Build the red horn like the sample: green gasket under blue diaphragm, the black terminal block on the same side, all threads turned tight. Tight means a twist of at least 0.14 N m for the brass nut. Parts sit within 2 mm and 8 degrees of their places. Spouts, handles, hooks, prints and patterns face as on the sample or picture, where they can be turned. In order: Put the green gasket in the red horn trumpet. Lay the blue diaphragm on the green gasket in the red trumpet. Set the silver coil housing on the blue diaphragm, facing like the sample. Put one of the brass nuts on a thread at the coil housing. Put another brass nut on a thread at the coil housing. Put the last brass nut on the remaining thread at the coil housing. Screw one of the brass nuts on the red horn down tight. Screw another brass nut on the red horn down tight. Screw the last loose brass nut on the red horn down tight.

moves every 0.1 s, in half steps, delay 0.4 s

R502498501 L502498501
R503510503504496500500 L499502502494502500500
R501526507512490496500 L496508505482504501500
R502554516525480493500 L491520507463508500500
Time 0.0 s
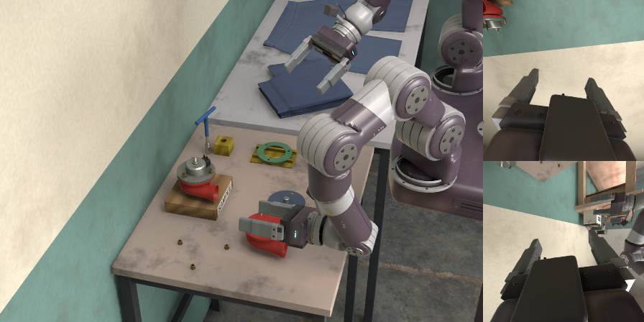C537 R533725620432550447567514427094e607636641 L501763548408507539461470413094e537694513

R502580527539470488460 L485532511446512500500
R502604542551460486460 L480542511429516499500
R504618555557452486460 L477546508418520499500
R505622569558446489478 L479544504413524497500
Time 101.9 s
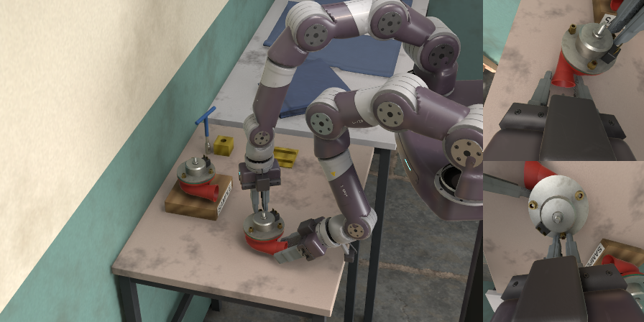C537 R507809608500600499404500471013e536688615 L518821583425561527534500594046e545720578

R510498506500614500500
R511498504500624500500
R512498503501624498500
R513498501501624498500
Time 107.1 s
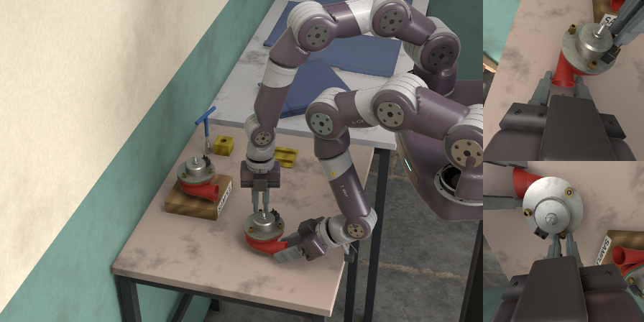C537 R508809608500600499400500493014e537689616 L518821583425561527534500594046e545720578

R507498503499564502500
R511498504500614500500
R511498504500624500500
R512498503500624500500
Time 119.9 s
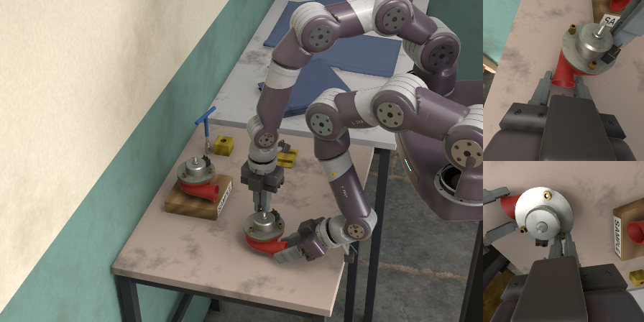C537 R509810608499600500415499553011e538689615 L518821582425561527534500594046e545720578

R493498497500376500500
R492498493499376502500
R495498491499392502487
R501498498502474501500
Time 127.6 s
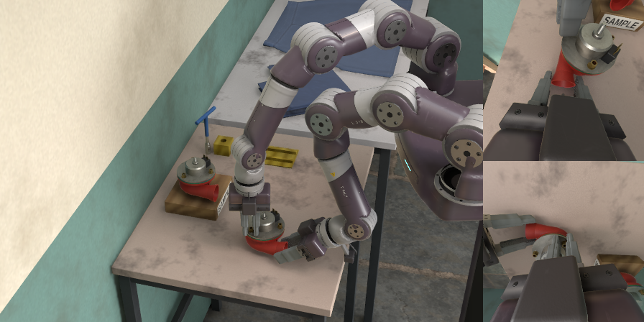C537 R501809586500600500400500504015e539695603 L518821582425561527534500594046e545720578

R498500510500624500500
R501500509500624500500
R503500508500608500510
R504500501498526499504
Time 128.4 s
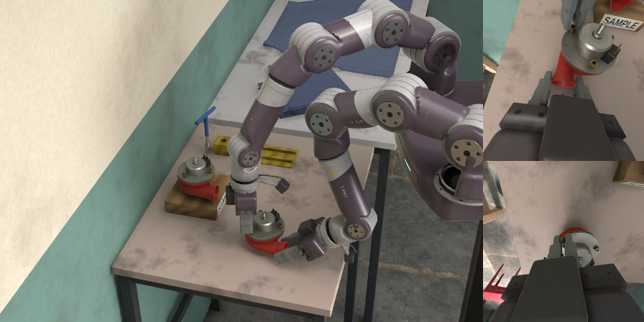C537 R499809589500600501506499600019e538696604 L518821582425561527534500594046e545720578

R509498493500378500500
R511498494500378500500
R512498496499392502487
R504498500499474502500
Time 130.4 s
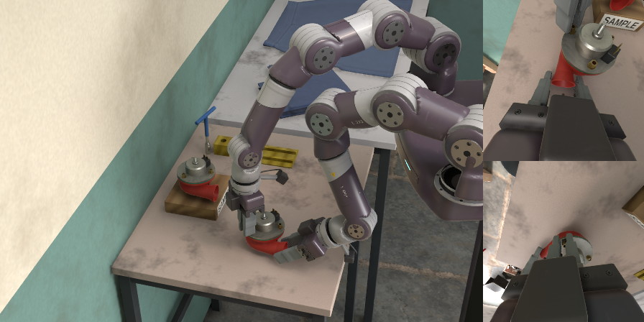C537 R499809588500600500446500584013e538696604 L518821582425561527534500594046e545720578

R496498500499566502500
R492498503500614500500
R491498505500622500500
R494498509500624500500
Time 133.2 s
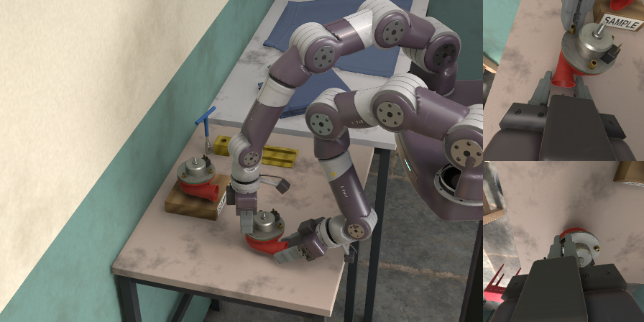C537 R499809589499600500506500600009e538695604 L518821582425561527534501594046e545720578

R511498494500376500500
R511498494500374500500
R510498496500384500500
R508498497500426500500
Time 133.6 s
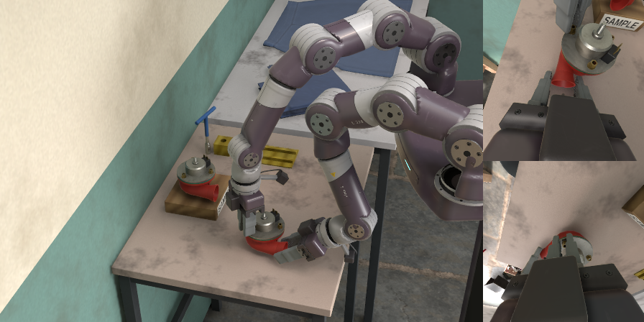C537 R499809588500600500446500584014e538696603 L518821582425561527534500594046e545720578

R504498500
hold
R502498501500500500500
hold
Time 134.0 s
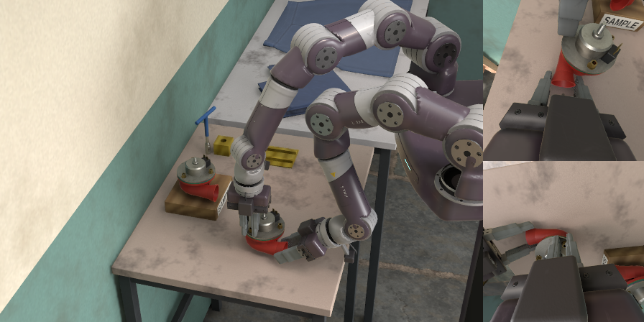C537 R501809586500600500401500513014e539695603 L518821582425561527534500594046e545720578

hold
R497498501499550502486
R493498501500600500500
R492498503500622500500
R493498506500622500500
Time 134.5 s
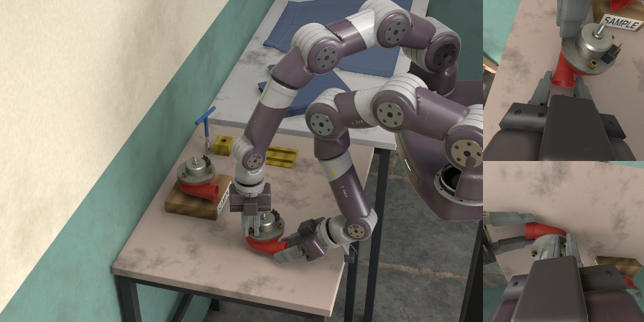C537 R502809586501600500400501500014e539695603 L518821582425561527534500594046e545720578

R495498507500624500500
R496498509500624500500
R500498511500624500500
R501498509500608500510
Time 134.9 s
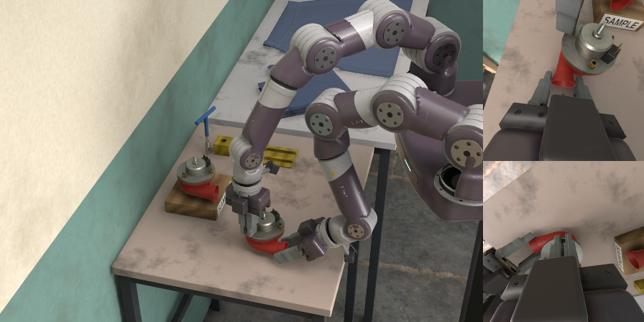C537 R500809587500600500421500562009e538695603 L518821582425561527534500594046e545720578

R502498501500526500504
R503498493500436500500
R504498489500386500500
R506498490500378500500
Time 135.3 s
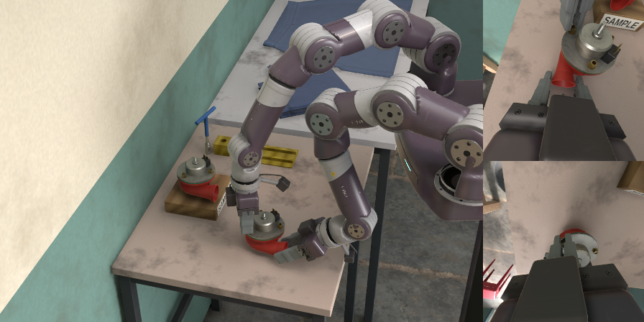C537 R499809589499600500497500600010e538696604 L518821582425561527534501594046e545720578

R508498490500376500500
R511498494500376500500
R513498494500376500500
R510498496502394501487
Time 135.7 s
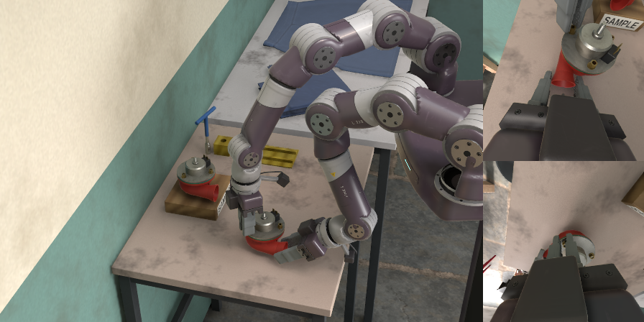C537 R499809588500600500455500589013e538696604 L518821582425561527534500594046e545720578

R503498499502476501500
R497498503500564500500
R491498505500614500500
R493498506500624500500
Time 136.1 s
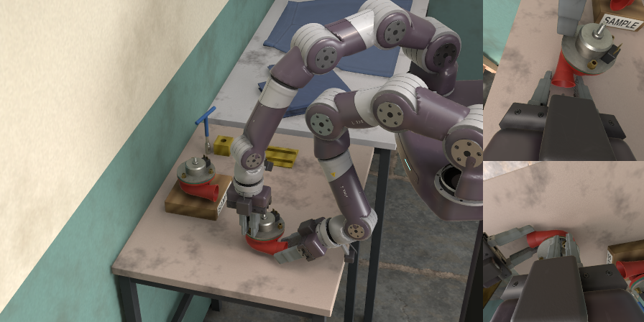C537 R501809586500600499403500523013e539695603 L518821582425561527534500594046e545720578

R494498509500624500500
R498498510500624500500
R500498511500622500500
R503498510500608500510
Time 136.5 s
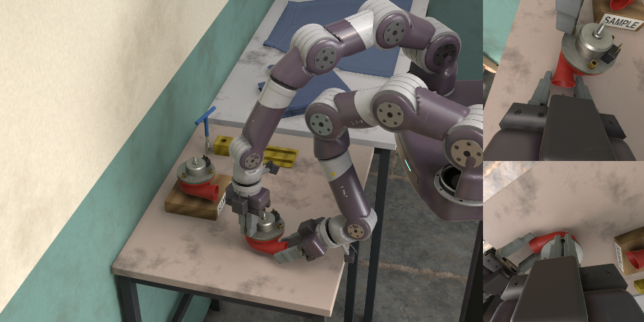C537 R500809587500600500421500562008e538696603 L518821582426561527534500594046e545720578

R504498501500526500505
R503498493501436498500
R503498488501386498500
R506498490500376500500
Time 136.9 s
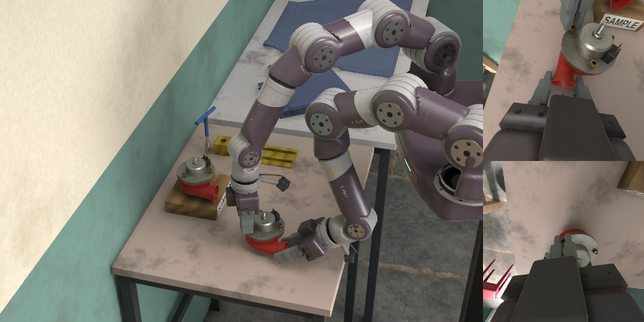C537 R499809589499600500497500600008e538696604 L518821582425561527534500594046e545720578

R510498491500376500500
R510498491500376500500
R511498494500376500500
R510498497500394500487
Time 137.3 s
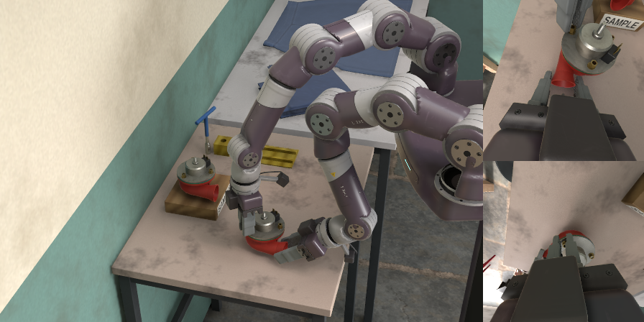C537 R499809588500600500456500590013e538696604 L518821582425561527534500594046e545720578

R504498500500474500500
R495498502500564500500
R491498505500614500500
R493498506500624500500
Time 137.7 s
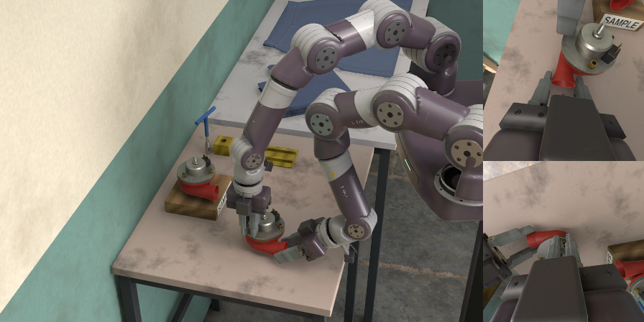C537 R501809586500600500403500523010e539695603 L518821582425561527534500594046e545720578

R494498509500624500500
R496498509500624500500
R500498511500624500500
R503498510500608500510
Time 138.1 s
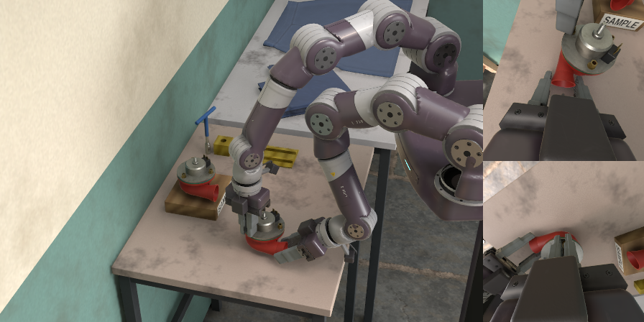C537 R500809587500600499422500562009e538696603 L518821582426561527534500594046e545720578

R504498501500524500504
R503498493501436498500
R503498488500386500500
R506498490500376500500
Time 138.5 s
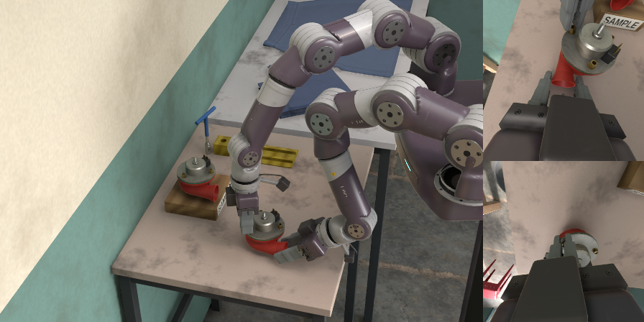C537 R499809589499600500498500600009e538696604 L518821582425561527534500594046e545720578

R510498491500376500500
R509498493500376500500
R511500494500376500500
R512498496502392501487
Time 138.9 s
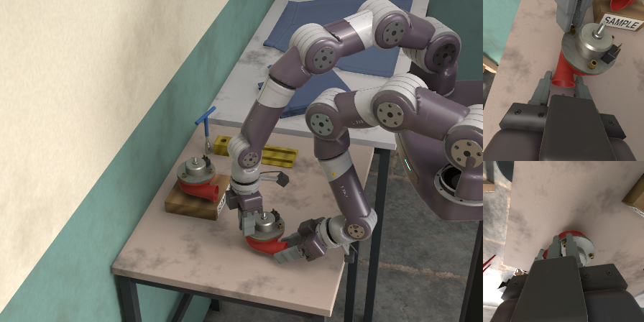C537 R499809588500600500455500589013e538696604 L518821582425561527534500594046e545720578

R504498500501476503500
R495498502499566502500
R491498505498614499500
R493498506500624500500
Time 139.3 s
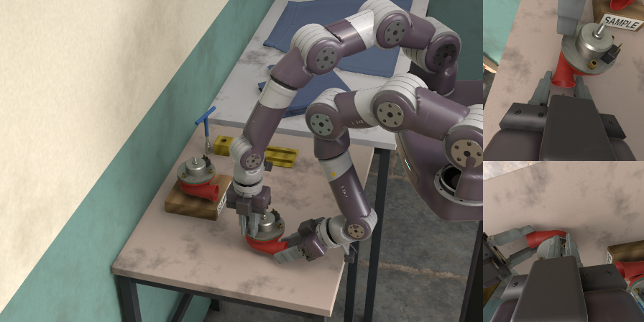C537 R501810586501600500403501522013e539696603 L518821582425561527534500594046e545720578

R494498509500626500500
R496498509500624500500
R500498511500624500500
R501498509500608500510
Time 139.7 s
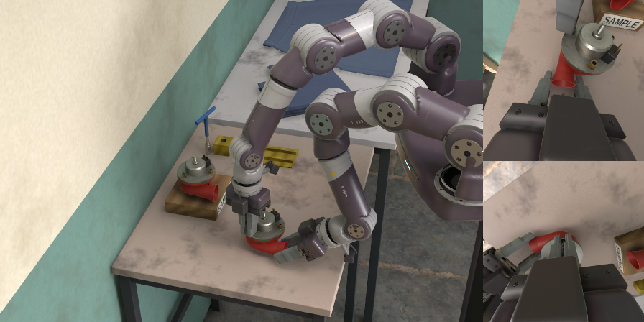C537 R500809587500600499421500561009e538696603 L518821582426561527534501594046e545720578

R502498501500524500505
R503498493500434500500
R504498489500388500500
R506498490500378500500
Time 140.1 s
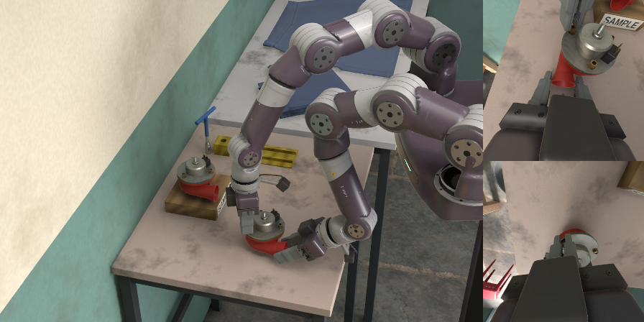C537 R499809589499600500498500600009e538696604 L518821582425561527534500594046e545720578

R508498490500376500500
R511498494502376501500
R512498496502374501500
R510498496500392500486
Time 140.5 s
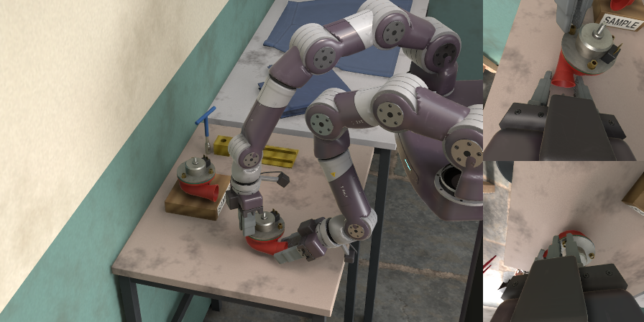C537 R499809588499600500456500590014e538696604 L518821582425561527534500594046e545720578

R503498499500474500500
R495498502500564500500
R491498505500614500500
R493498506500624500500
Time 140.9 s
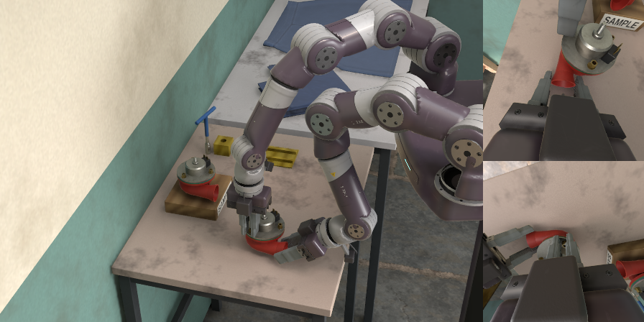C537 R501809587500600500403500523014e539695603 L518821582425561527534500594046e545720578

R494498509500626500500
R496498509500624500500
R500498511500624500500
R501498509500606500510
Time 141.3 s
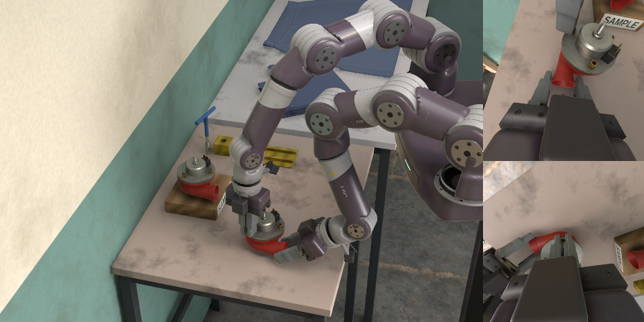C537 R500809587500600500421500562009e538696603 L518821582426561527534500594046e545720578

R504498501500524500505
R503498493500434500500
R504498489500386500500
R506498490501378498500
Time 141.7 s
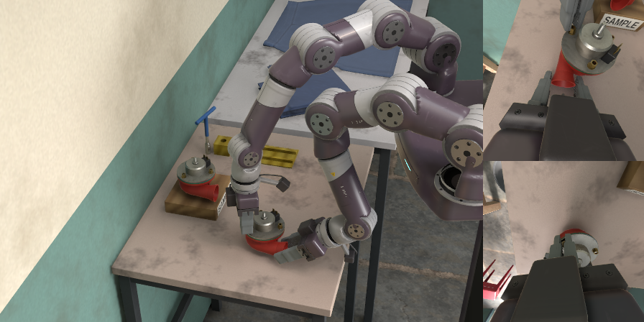C537 R499809589499600500498500600009e538696604 L518821582425561527534500594046e545720578

R508498490501376498500
R509498493500376500500
R513498494500376500500
R512498496500386500500
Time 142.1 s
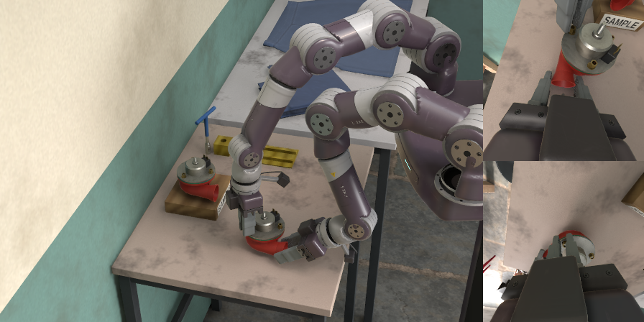C537 R499809588499600500455500589014e538696604 L518821582425561527534500594046e545720578

R507498499500424500500
hold
R502498501
R503498499499500502500
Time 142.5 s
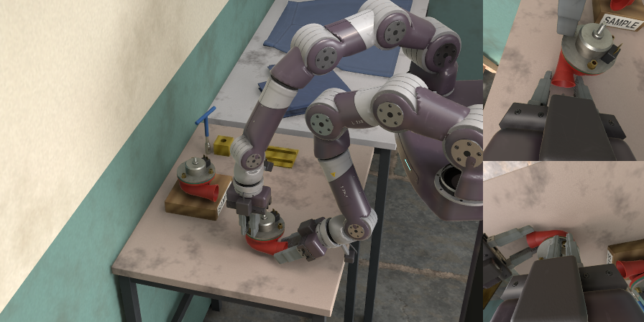C537 R501809586500600500403500523014e539695603 L518821582425561527534500594046e545720578

hold
R502498501500500500500
R502498501
hold
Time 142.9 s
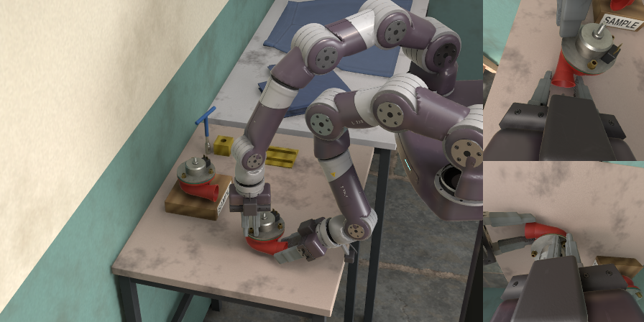C537 R502809586500600500400500500014e539695603 L518821582425561527534500594046e545720578

R500498500500508500487
R497500501500550500500
R495500502500594500500
R494500504500618500500
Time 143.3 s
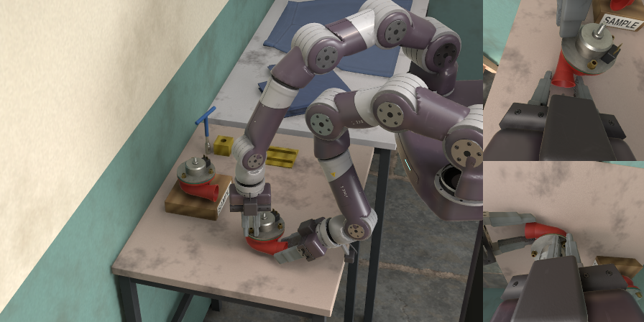C537 R502809586500600500400500500014e539695603 L518821582425561527534500594046e545720578

R493500506500622500500
R497500507500626500500
R499500508500626500500
R501500509500622500500
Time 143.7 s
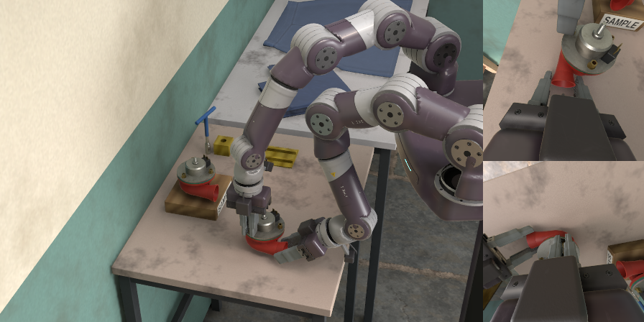C537 R500809587500600500410500543009e539695603 L518821582425561527534501594046e545720578

R503500508498608499510
R504500501498526499505
R503500493500436500500
R504498489500386500500
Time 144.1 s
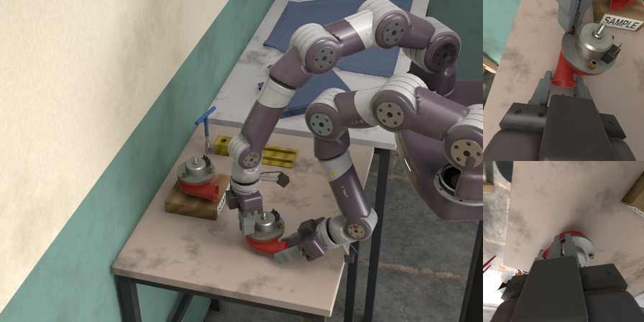C537 R499809588499600500477500597009e538696604 L518821582425561527534500594046e545720578

R506498490500376500500
R508498490500376500500
R509498493500376500500
R511498494500376500500
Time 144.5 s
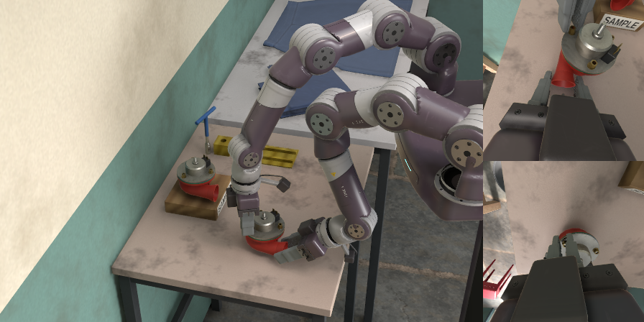C537 R499810588500600500477500597014e538696604 L518821582425561527534500594046e545720578

R512498496500392500486
R504498500500474500500
R497498503500564500500
R493498506500614500500
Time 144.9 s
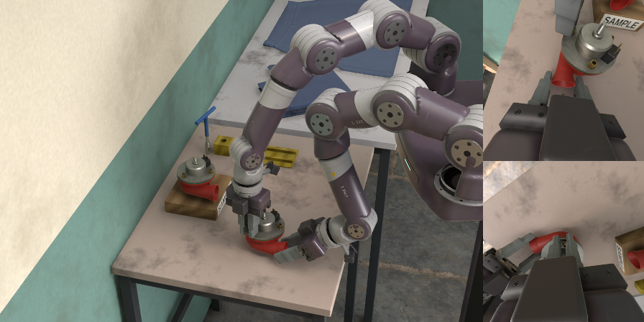C537 R501810587500600500410500543014e538696603 L518821582425561527534500594046e545720578

R493498506500624500500
R496498509500626500500
R498498510500624500500
R503498510501622498500
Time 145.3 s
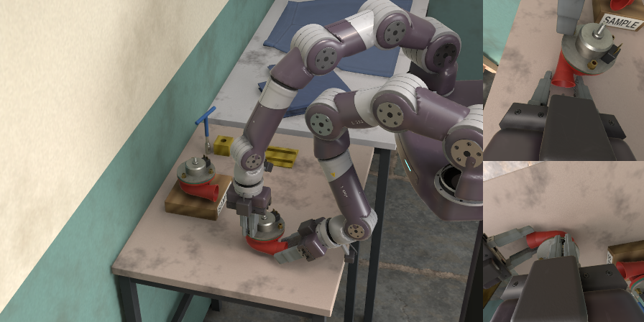C537 R500810586500600499409500542008e539696603 L518821582426561527534500594046e545720578

R503498508501608498510
R504498501501526498505
R505498493501436498500
R504498489500386500500
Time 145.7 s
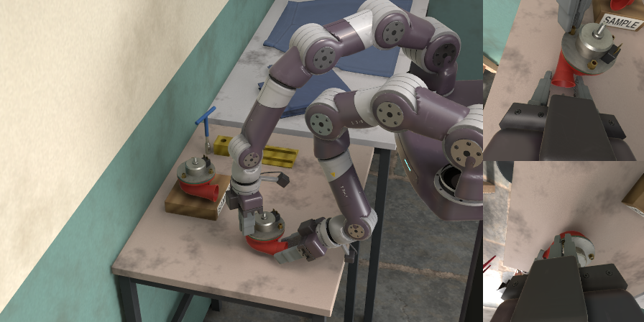C537 R499810588499600500476500597008e538696604 L518821582425561527534500594046e545720578

R506498490500374500500
R506498491500376500500
R509498493500376500500
R511498494500376500500
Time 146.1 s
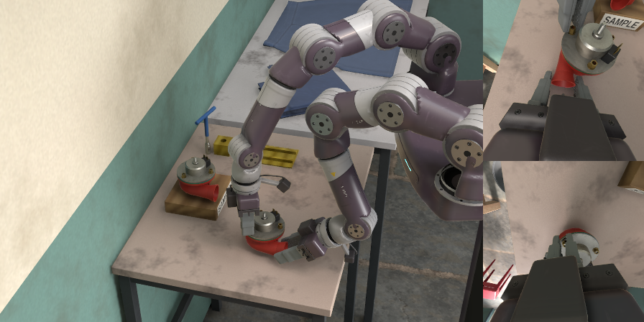C537 R499810588500600500477500597013e538696604 L518821582426561527534500594046e545720578

R512498496500394500487
R504498500500476500500
R497498503500566500500
R493498506500614500500
